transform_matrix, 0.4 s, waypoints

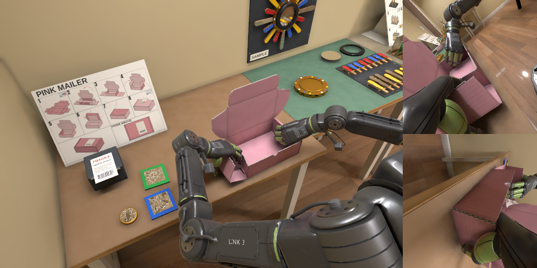R 541 -97 21, 76 -7 -65, -7 98 -18, 4, tips 15 36 124, 19 56 126, 3 54 125, -13 51 121, -27 51 109. L 499 167 32, 1 -14 -99, -4 99 -14, 79, tips 15 0 125, 21 -94 125, 4 -94 125, -12 -95 121, -27 -92 108. Base. Camera -31 450 786, 67 -25 -70, -42 -90 -8
right matrix: -0.645 -0.067 0.761 0.541 -0.182 0.981 -0.068 -0.097 -0.742 -0.182 -0.645 0.021; gripper: 0.004; thumb: 0.015 0.036 0.124; index: 0.019 0.056 0.126; middle: 0.003 0.054 0.125; ring: -0.013 0.051 0.121; little: -0.027 0.051 0.109
left matrix: -0.999 -0.037 0.006 0.499 -0.038 0.989 -0.141 0.167 -0.001 -0.141 -0.990 0.032; gripper: 0.079; thumb: 0.015 0.000 0.125; index: 0.021 -0.094 0.125; middle: 0.004 -0.094 0.125; ring: -0.012 -0.095 0.121; little: -0.027 -0.092 0.108
base: 0.000 0.000 0.000

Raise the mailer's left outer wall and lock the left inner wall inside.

right matrix: -0.619 -0.068 0.783 0.540 -0.217 0.972 -0.088 -0.100 -0.755 -0.225 -0.616 0.008; gripper: 0.000; thumb: 0.018 0.063 0.113; index: 0.020 0.041 0.120; middle: 0.005 0.048 0.122; ring: -0.012 0.048 0.120; little: -0.027 0.052 0.109
left matrix: -0.999 -0.047 0.006 0.500 -0.047 0.994 -0.098 0.148 -0.001 -0.098 -0.995 0.047; gripper: 0.080; little: -0.027 -0.096 0.106
